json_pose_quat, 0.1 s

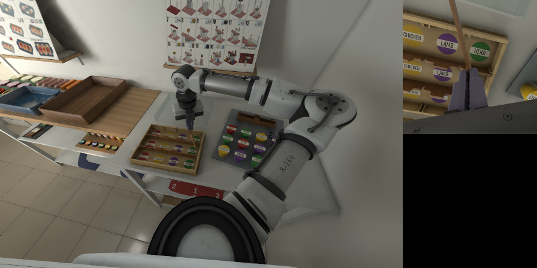R 656 80 105, 0 -1 -100, 33 -94 1, 3. Base. Camera 248 5 533, 65 4 -76, 6 -100 0
{"arm": {"position": [0.656, 0.080, 0.105], "rotation": [0.005, 0.986, 0.169, 0.001], "gripper": 0.003}, "base": [0.000, 0.000, 0.000]}

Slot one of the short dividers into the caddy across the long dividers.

{"arm": {"position": [0.642, 0.135, 0.104], "rotation": [0.000, 0.996, 0.091, 0.001], "gripper": 0.000}}
